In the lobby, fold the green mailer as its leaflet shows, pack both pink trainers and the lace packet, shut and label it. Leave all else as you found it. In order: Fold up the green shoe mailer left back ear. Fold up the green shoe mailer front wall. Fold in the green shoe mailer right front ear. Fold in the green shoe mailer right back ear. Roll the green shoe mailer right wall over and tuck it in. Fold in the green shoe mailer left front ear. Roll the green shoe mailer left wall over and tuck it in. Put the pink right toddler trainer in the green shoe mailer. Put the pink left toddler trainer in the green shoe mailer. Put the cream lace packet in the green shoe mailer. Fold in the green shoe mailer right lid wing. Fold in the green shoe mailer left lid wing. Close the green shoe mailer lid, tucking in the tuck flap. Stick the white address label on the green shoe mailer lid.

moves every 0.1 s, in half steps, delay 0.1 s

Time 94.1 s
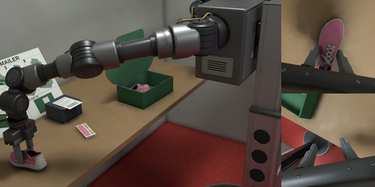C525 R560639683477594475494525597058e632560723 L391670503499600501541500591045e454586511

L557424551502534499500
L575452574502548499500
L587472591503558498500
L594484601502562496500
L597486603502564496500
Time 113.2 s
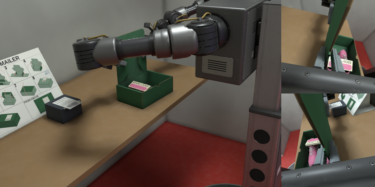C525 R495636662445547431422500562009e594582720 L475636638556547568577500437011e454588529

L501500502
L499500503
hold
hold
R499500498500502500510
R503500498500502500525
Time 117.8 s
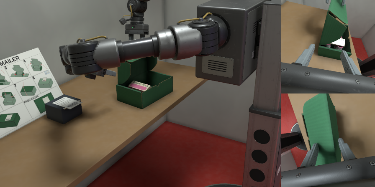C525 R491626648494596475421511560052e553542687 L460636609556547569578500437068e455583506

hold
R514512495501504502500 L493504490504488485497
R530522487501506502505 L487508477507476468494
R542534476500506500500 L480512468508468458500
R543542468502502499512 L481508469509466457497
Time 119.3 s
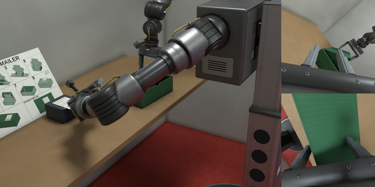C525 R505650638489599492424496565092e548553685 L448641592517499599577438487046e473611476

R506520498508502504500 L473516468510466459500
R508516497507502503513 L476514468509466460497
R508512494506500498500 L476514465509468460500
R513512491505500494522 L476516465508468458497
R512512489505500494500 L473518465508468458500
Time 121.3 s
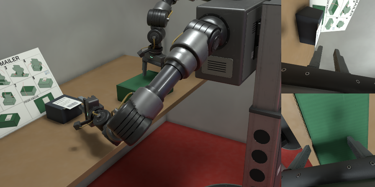C525 R509654636489599503424490565089e544553679 L432652569444500583500400500030e488618462

R505456564499500491500e538462534
R503462568498500489471e538464530
R504462565499500491500e536470528
R506462561499500491482
R506468552498500494500
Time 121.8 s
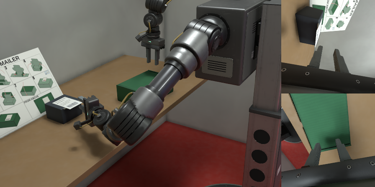C525 R510641651496600501424496565039e554543687 L432652569444500583500400500030e488618462

R503476539498500494500
R500488522
hold
hold
hold
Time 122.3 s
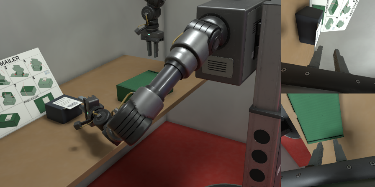C525 R511636659500600500424500565028e558540690 L432651569444500583500400500030e488618462

hold
L487524523500500500497
L470548545
L460556562
L460544562500500500497
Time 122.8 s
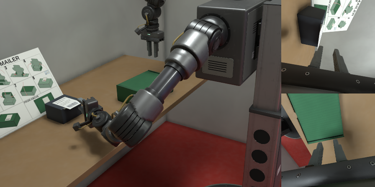C525 R511636659500600500424500565028e558540690 L430656573444499583500400500027e488623466

L464526554
L472510541
L484500523
L494500509499500498500
hold
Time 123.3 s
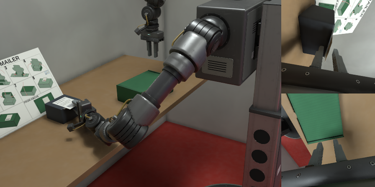C525 R511636659500600500424500565028e558540690 L422662585444499583501400499024e485632479

L502498499500500500476
hold
hold
L500500500
hold
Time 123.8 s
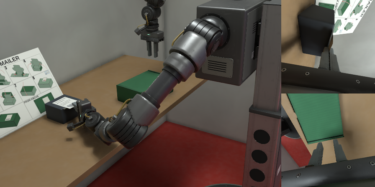C525 R511636659500600500424500565028e558540690 L421662585444500583500400500000e485632478

L500498500
L500496500
L500492500
L502486499
L502476496
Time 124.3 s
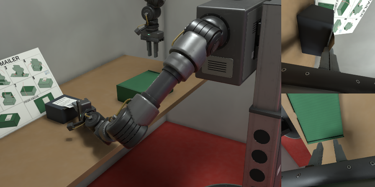C525 R511636659500600500424500565028e558540690 L421661585444499583500400500000e485632478

L505468494
L508454490
L510442486
L514430478
L517428476e492442460
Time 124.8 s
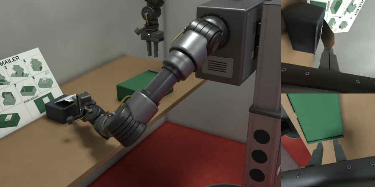C525 R511636659500600500424500565028e558540690 L423652583444500583500400500000e484626473

L512450482e493456473
L505480494e498482489
hold
hold
hold
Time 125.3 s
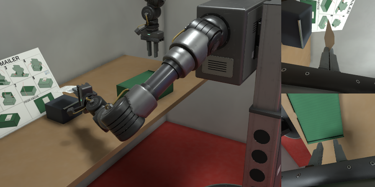C525 R511636659500600500424500565028e557540690 L425642580444500583500400500000e483618468

R465512473500500500482 L543498531499502498500
R429524449500500500472 L587498564498504497500
R423528444 L612502581497506495500
R440522459 L610504579497506495500
R470512477 L614500582496504498500
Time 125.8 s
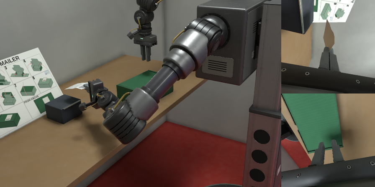C525 R500639652501600500424500565012e548544681 L439642590446502584498400501000e484624471

L617496582496504498500
L617498582498506497500e528580573
L613500580497506495500e537580582
R497500499 L613502580e552588593
L612502578498504497500e571590599
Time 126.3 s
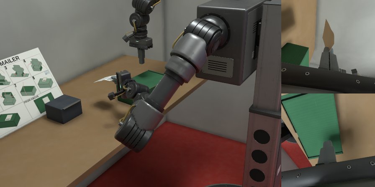C525 R497641649501600500424500565000e545546677 L467642610450506586495400504000e491643488

L617508578e592590602
L617510578499502498500
L617516575
L612516571
L595514556
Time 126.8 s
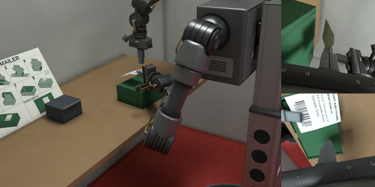C525 R496641649500600500424500565000e545546677 L495644629451508587493400506000e514664513

L567510541
L538506523
hold
hold
hold
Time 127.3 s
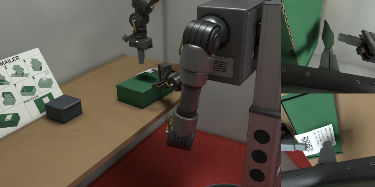C525 R496641649500600500424500565000e545546677 L510647639451508587493400506000e531670524

hold
R501522502 L500510500
R500544500 L500522500
R500558500 L500526500e488498489
R498556501 L502522499
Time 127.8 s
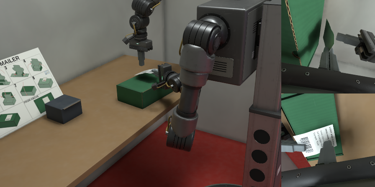C525 R497645649501600500424500565000e544549677 L510648639451508587493400506000e531669523

R500550500 L502520496497500495500
R502544499 L507520495492500491500
R502536499 L505516497487500485500
R500530500 L505514497485500481500
R498522501 L502510499488500486500
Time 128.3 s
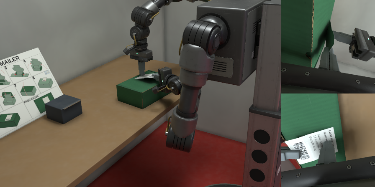C525 R497657649501600500424500565000e542558678 L511654638452515586488401510000e531669522

R500518500 L502506499494500495515
hold
hold
hold
hold
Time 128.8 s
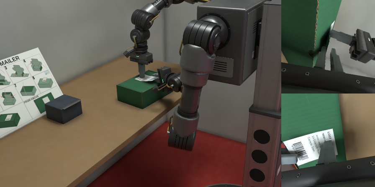C525 R496660649500600500424500565000e541560678 L512655637453522585482403516015e532670524

hold
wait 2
L496500501
hold
L496500501
hold
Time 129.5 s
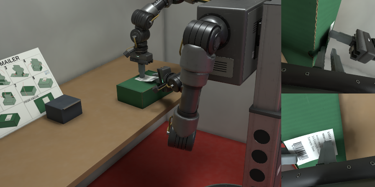C525 R496660649500600500424500565000e541560678 L511655637453522585482403516015e532670524

L498500501
hold
L503498493
L509494482
L517490469
L520486459
L510476459503496505507
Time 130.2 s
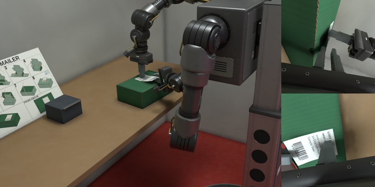C525 R496660649500600500424500565000e541560678 L513654634453522585482403516015e535670521

L485462464511490516500
R502502499500500500518 L465450471517486525509
R505490497 L458446471519484528500
R522482480499500498528 L460444470521482527507e490498485
R551480455498500497500 L461444468522482529500
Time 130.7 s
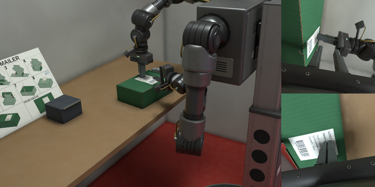C525 R497659649500600501424500565009e542559678 L509644625444507583495400505030e539670515

R563492447e506486505 L466448472518484526503
R547508463e501498502 L472460478515488521500
R522520482 L481474486509492513500
R507526493 L491490494505496507500
R502520499
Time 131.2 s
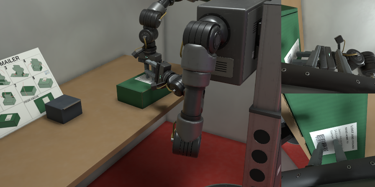C525 R507659640501600500424501565028e542558679 L502633619436485575514401492040e535669512

R502512499 L500500500
hold
hold
R500512500501500502500
R500512500508500512500
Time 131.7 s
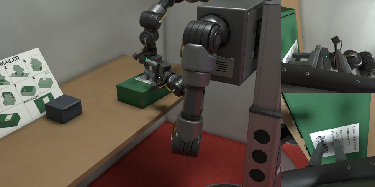C525 R507660640500600500424500565028e542558678 L502632619436483575515402492040e535669512

R500510500512500514500
hold
hold
hold
R505464504495500493506 L467494462
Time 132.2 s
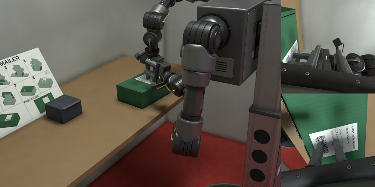C525 R507660640493600506424491565028e542558677 L501633619436484575515402492040e535669512

R512418514489500488511 L433488424
R529394536490500490500 L415484401
R550404555495500493505 L419484403e409444393
R565416574 L434486422e423444410
R568424582499500498504 L451490446e446452435
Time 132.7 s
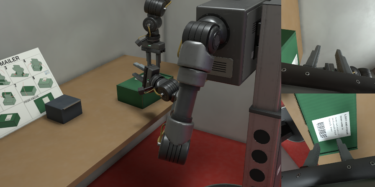C525 R513643646500600501424499565044e551546685 L487630601436484575515402492040e520662493

R571426585e600440560 L472496470
R568428577
R559438564
R543454548
R522476529
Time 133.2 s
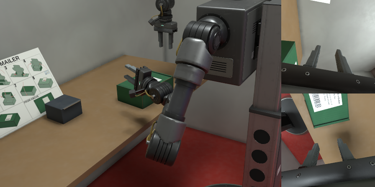C525 R529625665500600500424500565048e574532699 L480629594436484575515402492040e513655484

R507490510500500500503
hold
hold
hold
hold
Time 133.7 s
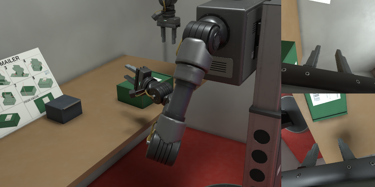C525 R531622668500600500424500565051e579531701 L480629594436484575515402492040e513655484

hold
hold
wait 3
L502500499
hold
hold
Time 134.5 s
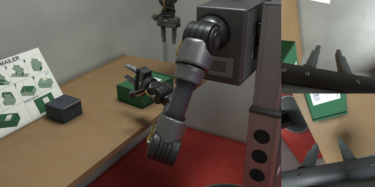C525 R532622668500600500424500565051e579531701 L480629594436484575515402492040e513656484

hold
hold
hold
hold
hold
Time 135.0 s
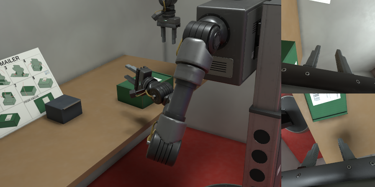C525 R532622668500600500424500565051e579531701 L480629594436484575515402492040e513655484

hold
hold
hold
hold
hold
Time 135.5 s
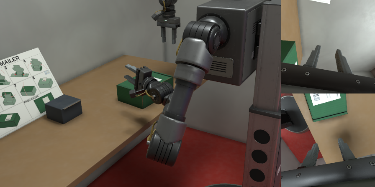C525 R532622668500600500424500565051e579531701 L480629594436484575515402492040e513655484

done
